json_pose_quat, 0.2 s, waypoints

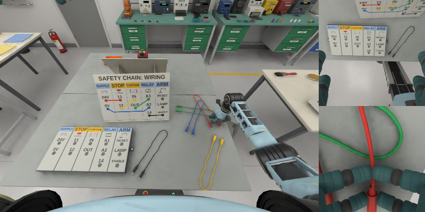R 515 -374 849, 0 0 -100, 18 -98 0, 0, tips 19 -6 108, 19 7 108, -19 12 108, -19 -11 108. L 470 271 1467, 0 0 -100, 0 -100 0, 112, tips 19 66 131, 19 -66 131, -19 -66 131, -19 66 131. Base. Head 0 53. Camera 129 0 1524, 60 0 -80, 0 -100 0
{"right": {"position": [0.515, -0.374, 0.849], "rotation": [0.001, 0.996, 0.088, 0.000], "gripper": 0.000, "thumb": [0.019, -0.006, 0.108], "index": [0.019, 0.007, 0.108], "middle": [-0.019, 0.012, 0.108], "ring": [-0.019, -0.011, 0.108]}, "left": {"position": [0.470, 0.271, 1.467], "rotation": [0.000, 1.000, 0.000, -0.001], "gripper": 0.112, "thumb": [0.019, 0.066, 0.131], "index": [0.019, -0.066, 0.131], "middle": [-0.019, -0.066, 0.131], "ring": [-0.019, 0.066, 0.131]}, "base": [0.000, 0.000, 0.000], "head": [0.001, 0.919]}

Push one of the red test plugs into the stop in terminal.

{"right": {"position": [0.514, -0.393, 0.885], "rotation": [0.001, 0.999, 0.035, 0.000], "thumb": [0.019, -0.001, 0.104], "index": [0.019, -0.002, 0.101], "middle": [-0.019, 0.003, 0.102], "ring": [-0.019, -0.003, 0.103]}, "left": {"position": [0.469, 0.271, 1.468]}}
